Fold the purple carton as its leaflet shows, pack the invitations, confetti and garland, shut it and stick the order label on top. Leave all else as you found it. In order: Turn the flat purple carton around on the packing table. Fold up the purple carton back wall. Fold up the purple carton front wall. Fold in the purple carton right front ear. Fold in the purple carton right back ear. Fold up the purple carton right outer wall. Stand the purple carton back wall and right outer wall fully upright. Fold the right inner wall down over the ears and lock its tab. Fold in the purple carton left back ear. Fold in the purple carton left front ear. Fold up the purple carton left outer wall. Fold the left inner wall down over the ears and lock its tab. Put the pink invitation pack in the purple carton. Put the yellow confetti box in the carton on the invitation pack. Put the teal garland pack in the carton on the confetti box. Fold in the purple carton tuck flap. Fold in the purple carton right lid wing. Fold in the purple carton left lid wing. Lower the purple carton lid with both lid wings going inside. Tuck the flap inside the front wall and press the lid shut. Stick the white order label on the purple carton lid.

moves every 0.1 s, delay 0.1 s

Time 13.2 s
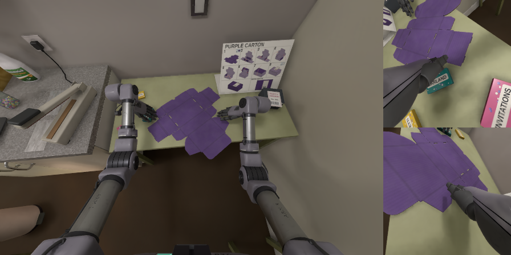C566 R566676336519597486421524556029t556604574i530643597m505653602r480642602l456619589e563636254 L421672343458591501410458490030t556396574i530357597m505347602r480355597l456381589e437625267 E500566

R500510500 L501511500
L502509499
Rm500497503r500503495
Rm500497504r500503495 Lm500503503
R500503497m500496505r500503495 L504505498
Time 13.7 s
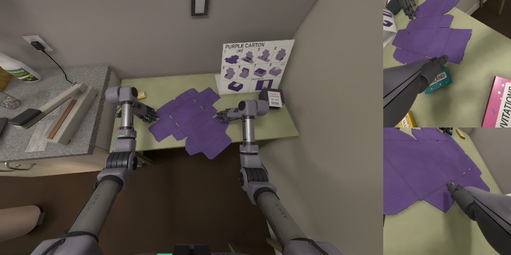C566 R566680337518598488420521556031t556604574i530643597m505656599r480642601l456619589e564637253 L421675344461592502408461491030t556396574i530357597m505345600r480355597l456381589e436625267 E500566

R495501495r500503494 L505504498m500504504
R490500494m500495505 L506502497
R486499492m500495505r500501497 L507501497m500503504
R487499491m500496504r500501500 L506501494m500503504
R492500492m500496504r500498503 L504503488499498503500m500502502
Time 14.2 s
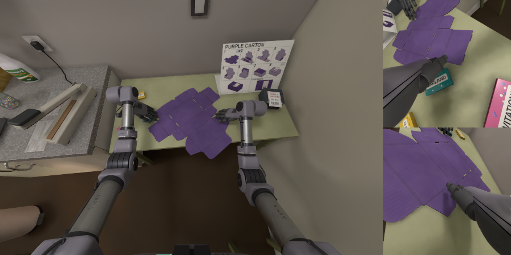C566 R562679335518598488421522557029t556604574i530643597m505653602r480645596l456619589e561638252 L422674344461592502408461491029t556396574i530357597m505348604r480355597l456381589e437625267 E500566

R498501493m500498503r500499502 L503505481498497501500m500499499
R501501492 L503507473498497499500
R501501491 L502507469498496498500
R501502491 L503507466498496496500m500499500
R501502492m500498502 L504508465497496495500
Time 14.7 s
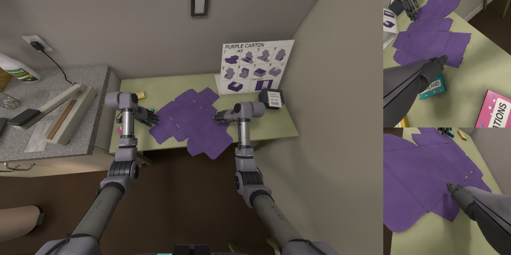C566 R561679333519597487421523556029t556604574i530643597m505652603r480645597l456619589e559639250 L424675335463593500408463485029t556396574i530357597m505347603r480355597l456381589e435633258 E500566

R502502494m500498502 L506508464497496495500
R503502496 L508508463498495494500m500500499
R505502496 L512508462498495494500m500499498
R506502497m500498502 L515509462498495493500m500499499
R507501500 L518508462498495493500m500500499
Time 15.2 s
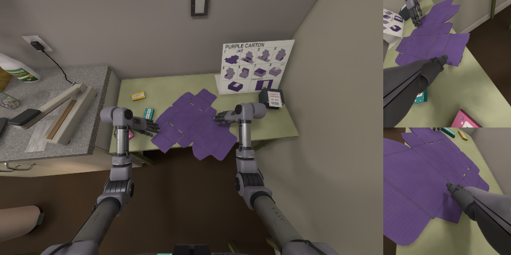C566 R562679331519597487421523556029t556604574i530643597m505653602r480645598l456619589e560640249 L427678318474596495407473477029t556396574i530357597m505347602r480355597l456381589e430643241 E500566

R506501502 L519507463498496494500m500500499
R504501504 L519506465498497496500m500499498
R502501507 L518505468499497497500m500500501
R498501509 L518505469499498498500m500501501
R496501510m500499502 L519505469499498498500m500499500
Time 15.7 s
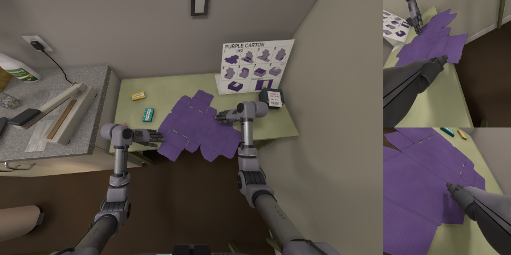C566 R564679333519597487420523556029t556604574i530643597m505652603r480645598l456619589e562639251 L436680301484598493407483468029t556396574i530357597m505347602r480355597l456381589e427649223 E500566

R494502511 L519504470499499498500m500499499
R492502511m500501500 L519504471499499498500
R490502510 L519503475499500499500
R489502510m500498502 L518502477499502500500m500504503
R489502509m500500499 L517502478m500499498
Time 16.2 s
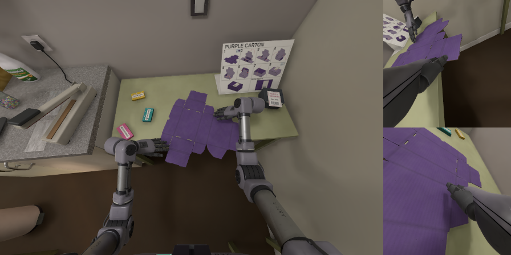C566 R561679339519597487420523556029t556604574i530643597m505652604r480645598l456619589e559635256 L445682288489599493407488464029t556396574i530357597m505347603r480355597l456380589e433652208 E500566

R489502508 L516502481499502500500m500498496
R488502506 L515502483m500497494
R489502505m500501499 L513501486499502500500
R492501504 L511501490499502500500m500498495
R494499504 L506499494m500500498
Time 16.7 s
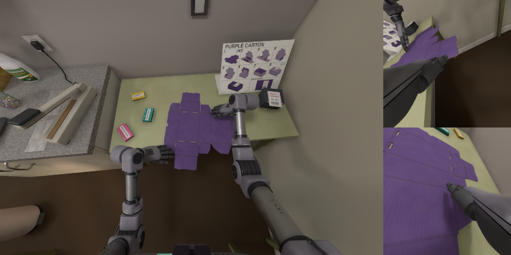C566 R556679343519597487421523556029t556604574i530643597m505653602r480645598l456620589e555632260 L453682279490599493406489467029t556396574i530357597m505348602r480355597l456380589e444653201 E500566

R497494506 L501492497m500499498r500501501
R501489507 L498486498m500501502r500501500
R502484507 L498484499
R502484505 L499486499m500501503r500499499
R501489503 L499492499m500501502l499498497
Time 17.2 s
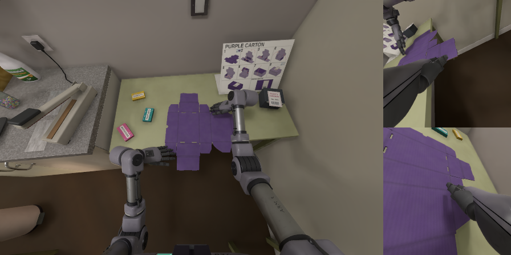C566 R555675346520597486420524556030t556604574i530643597m505654602r480645598l456620589e555629263 L454678277490599493406488468029t556396574i530357597m505347601r480356598l456380588e446653201 E500566

Lm500500501
L500500500m500499499
hold
R500501495 L501500507500499500500
R501501478500498501500 L502500527500496500500
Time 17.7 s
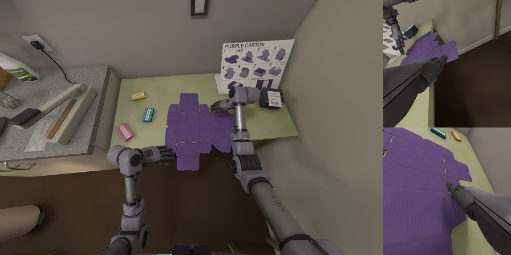C566 R555672347520597486420524556030t556604574i530643597m505654602r480645598l456620589e555628264 L454676277490599493406488468029t556396574i530357597m505347602r480355597l456380589e446653202 E500566

R502502462501497502500 L504500546500493499500
R503502455501496502500 L505500555500491499500
R502503453500496502500 L504501556500491499500
R502503454500496502500 L504501555500491499500
R502503454500496502500 L504500556500491499500
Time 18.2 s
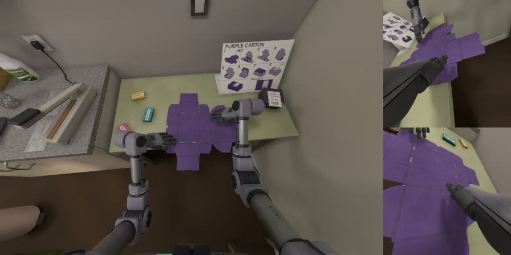C566 R556673330518598489417521552030t556604574i530643597m505653602r480645598l456620589e556640249 L456676298492599491410489457029t556396574i530357597m505347602r480355597l456380589e448651220 E500566

R503502455500496502500 L505500555501491500500
R503502455499496502500 L505500556501491500500
R503502454499496502500 L505501556501491499500
R502502454500495502500 L504500556501491499500
R502502454500495503500 L503500556501490499500
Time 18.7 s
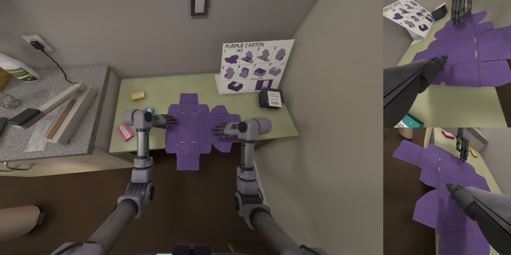C566 R557674307516598491413518546030t556604574i530643597m505653602r480645598l456620589e559649229 L458676326495599489418490444029t556396574i530357597m505347602r480355597l456380589e450643244 E500566

R502502454500496503500 L504500555501490500500
R503502454500496502500 L505501556501491500500
R502504459500496502500 L504503550501492499500
R501510476 L502509530
R500515492 L500516509
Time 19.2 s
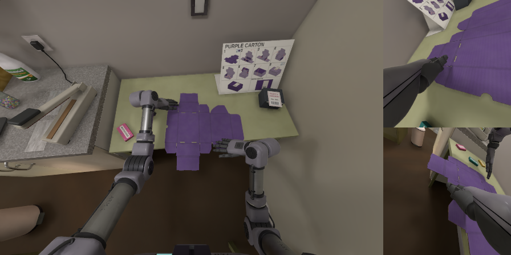C566 R558675284513599494409514539030t556604574i530643597m505653602r480645598l456620589e567652206 L461677354499599487428490431029t556396574i530357597m505347602r480355597l456380589e451626266 E500566

R500517499 L500521500
R500514500 L499518499
R500508501 L500510500
Lm500501502r500500499
L500503499m500501502r500501500
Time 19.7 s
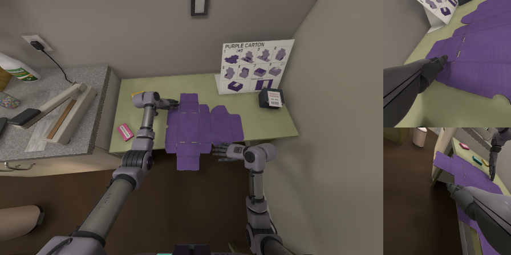C566 R558682282512599493409514539030t556604574i530643597m505653602r480645597l456620589e567652202 L461684357500599489429492430030t556396574i530357597m505345599r480355597l456380589e451624268 E500566

Lm500502503
R500500501 L500502498m500504505r500501501
R498500506 L502501496r500501502
R497500511 L504500494r500500501
R496499514 L505499493m500504505
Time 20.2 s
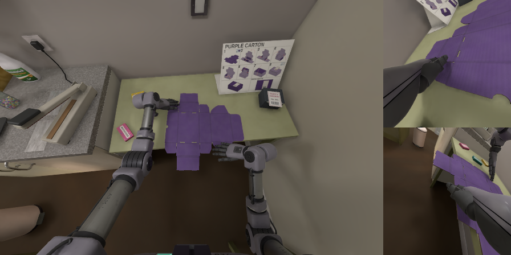C566 R557682283512599493409513538030t556604574i530643597m505653602r480645597l456620589e566652203 L461684357500600490429493430031t556396574i530357597m505344599r480355597l456380589e451625267 E500566

R497499513 L503499492m500504505
R501500508500501500500 L498499491
R506500504499502500500 L491500488499501502500m500503503
R511500503499503499500 L485501482m500502502
R513499505500504499500m500501499 L480501477499502501500m500502502
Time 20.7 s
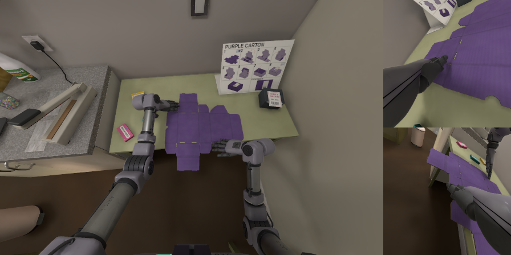C566 R557682288512599493409514539029t556604574i530643597m505653602r480645597l456620589e566652208 L461683353499599490429492430030t556396574i530357597m505346602r480355598l456380588e451629264 E500566

R514500507500505499500 L477501473499502501500m500504504
R515500509500505499500 L476500469499502501500
R515500512500505499500 L477501466499503502500
R514500514499505499500 L479501465
R511500516499506499500 L482501465499503501500
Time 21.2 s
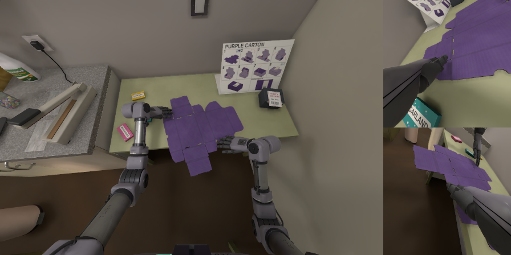C566 R564681292512599492412515546030t556604574i530643597m505654601r480645597l456620589e575651210 L449682339497599490427491432029t556396574i530357597m505347602r480355598l456380588e444639251 E500566

R510500517499506498500 L483501463499503501500
R508500517499505498500 L486501463499503502500
R507500519500505498500 L488500464
R505500520500505499500m500498502 L491500464498503501500
R502500521499504499500 L492501464498504501500
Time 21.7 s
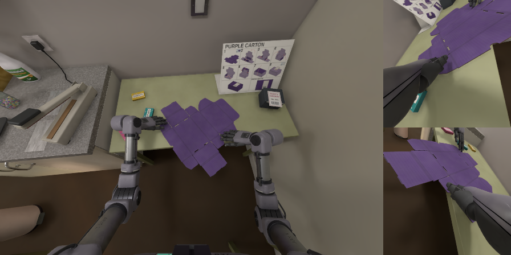C566 R569681301512599490417516553030t556604574i530643597m505655600r480645597l456620589e577649218 L441682322494599491425490435029t556396574i530357597m505347602r480355598l456380588e436647235 E500566

R501500523499503499500m500498502 L493501465499505501500
R500500525 L495501466499506501500
R499501525m500498502 L497501467499507501500
R497501525500501499500m500498503 L500501467499508500500
R495501525500502499500 L502501468499508500500
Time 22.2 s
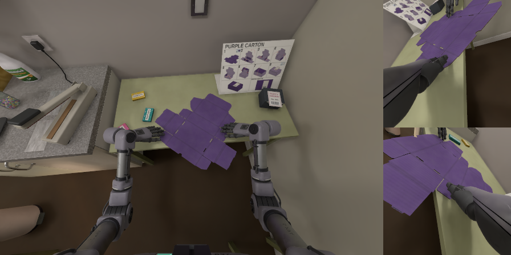C566 R570681313512599489419516556030t556604574i530643597m505654601r480645597l456620589e574647230 L438682305492599491420489442029t556396574i530357597m505347602r480355598l456380588e429650220 E500566

R492501526 L504501469498508501500
R490501526m500498502 L507501472498507501500m500502503
R488501526 L510502473499507500500
R486501525499502498500 L511502474499507500500m500502503
R484502523 L512502476499508500500m500502502
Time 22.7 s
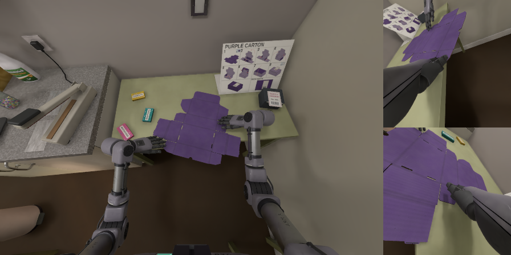C566 R566681326512599489420516558029t556604574i530643597m505653603r480645597l456620588e568643242 L441682290491599492413489452029t556396574i530357597m505347603r480355598l456380588e427651207 E500566

R484502520 L512501481499507501500m500501501
R487502516 L510501485499505501500
R490502511m500500499 L508501490499504501500m500502502
R494501507 L504499493
R500496504m500501500 L500492497
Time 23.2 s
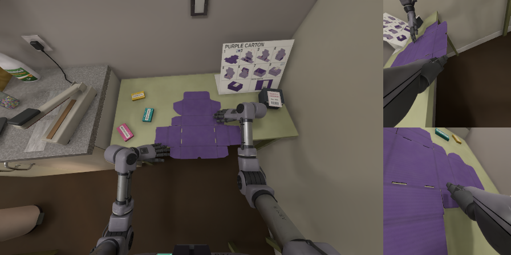C566 R560680335512599489421516559029t556604574i530643597m505652603r480645597l456620588e561639251 L446682281490599492409488461029t556396574i530357597m505348603r480355598l456380588e433652201 E500566

R505490504m500499502 L497487497m500499499
R506484503m500501500 L498484498m500498498
R505484502l499502497 L499485499m500498498
R503490501 L500491500
R501497500m500501498
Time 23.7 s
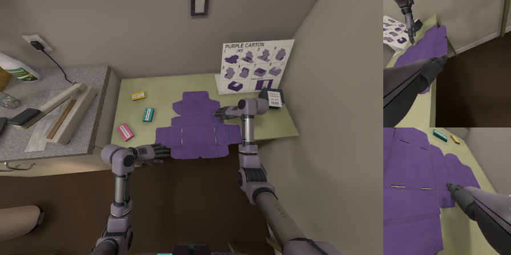C566 R561675337513598488421517559030t556604574i530643597m505654602r480645597l456620588e562637253 L446676279490599492408488462029t556396574i530357597m505347603r480355598l456380588e432652201 E500566

hold
hold
Rm500501498
Rm500502497
R499500500
hold
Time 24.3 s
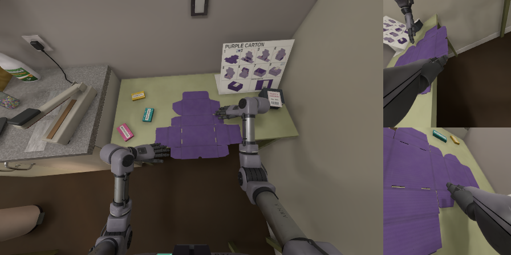C566 R562674337513598488421518559028t556604574i530643597m505651605r480645597l456620589e562637254 L446676279490599492409488462029t556396574i530357597m505347602r480355598l456380588e432652202 E500566

hold
R500500501
hold
R500500500
R505501494500501501500 L500500513500498499500
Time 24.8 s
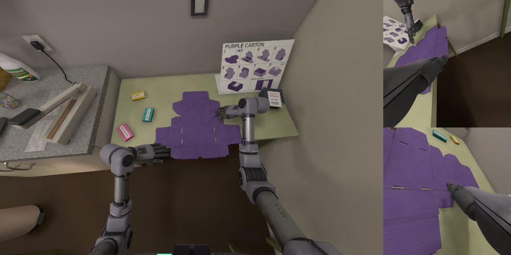C566 R562674337513598488421518559028t556604574i530643597m505651605r480645597l456620589e562637254 L446676279490599492408488462029t556396574i530357597m505347602r480355598l456380588e431652202 E500566

R511502486500502502500 L500501532500495499500
R516502481500502502500 L501501546501493499500
R518501480500502502500 L502501550501493499500
R517501480500502502500 L500501548501493499500
R516502479500502502500 L500500547501493499500
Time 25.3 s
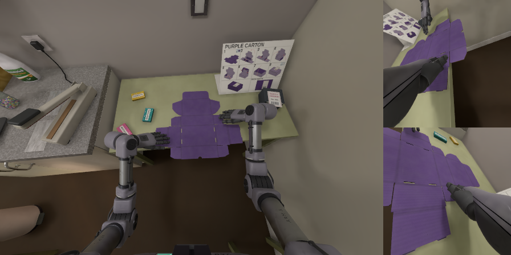C566 R568675329510599488422515561028t556604574i530643597m505651605r480645597l456620589e568640247 L446676298493599492412489453029t556396574i530357597m505347602r480355598l456380588e435651216 E500566

R517502479500502502500 L500500548501492499500
R517502481500502503500 L501501547501493499500
R512507486 L501506534501495500500
R505514493 L500513516
R500519498 L499519502
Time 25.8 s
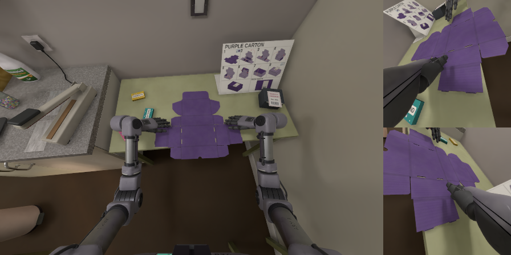C566 R575677320506599488424512563028t556604574i530643597m505651605r480645597l456620589e580643236 L447678319495600491418491443029t556396574i530357597m505347602r480355598l456380588e438647235 E500566

R499520500 L499520498
R500514500 L500514499
R501508499 Lm500500499
Rm500499500 Lm500501501
R500504499m500496504 L499503499m500503503
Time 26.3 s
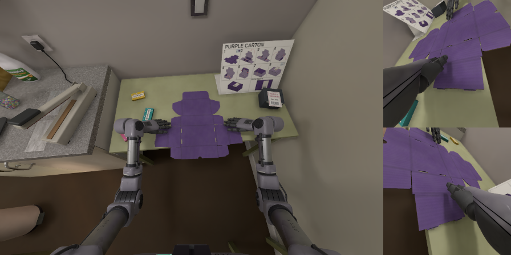C566 R575683320504599490423510563030t556604574i530643597m505654601r480645597l456620589e580644234 L447684319496600493418493443031t556396574i530356597m505344599r480355597l456380588e439647233 E500566

Rm500499500
R500503496m500496503 L499501492m500503504
R500502491m500499499 L499500483
R499502486m500496503 L499500476m500503504
R498501483m500497501 L499500472m500505506
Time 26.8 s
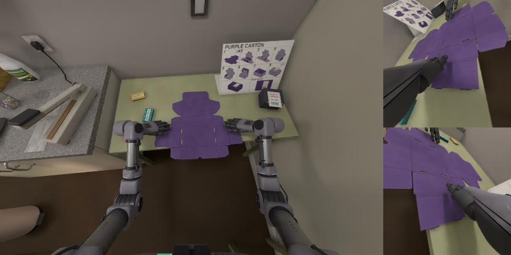C566 R575683319504599490423510564030t556604574i530643597m505655601r480645597l456620589e580645232 L447684316496600493418492443031t556396574i530356597m505344599r480355597l456380588e438648230 E500566

R499492487m500498500 L499491479
R500479494m500500498 L500479489m500506506
R501478499m500500501 L500478498m500504504
R500487502m500501501 Lm500499499
Rm500501501 Lm500497497
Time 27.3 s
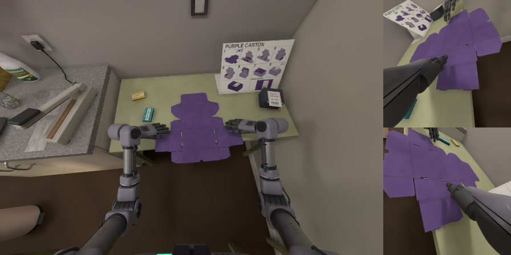C566 R574676315506599488424512564030t556604574i530643597m505654600r480645597l456620588e582645230 L447677309495600492418491443028t556396574i530357597m505350605r480355598l456380588e437650225 E500566

Rm500499502 Lm500497497
Rm500499501
R501500501
hold
L500500501
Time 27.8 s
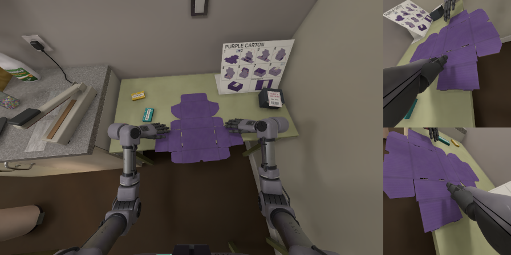C566 R574676315506599488424512563029t556604574i530643597m505653602r480645597l456620588e582645230 L446677309495600492418491443029t556396574i530357597m505347602r480355598l456380588e437650226 E500566

hold
hold
hold
hold
R489501483501500502500 L495502512503500496500
R479501465503500505500 L490505525505500491500
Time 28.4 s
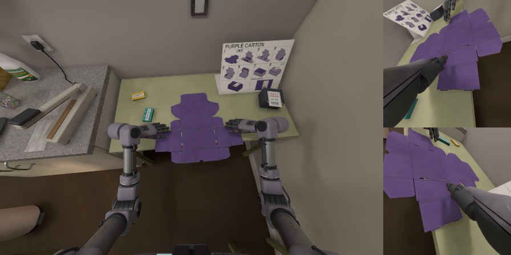C566 R574676315506599488424512563029t556604574i530643597m505653602r480645597l456620588e582645230 L447677309495600492418491443029t556396574i530357597m505347602r480355598l456380588e437650226 E500566

R472503453503501507500 L485507531506501489500
R473502454503501507500 L486507531507501489500
R475501457503501507500 L489507533507501489500
R475501458502500507500 L489508533507500490500
R474502456502500507500 L490509532507500490500
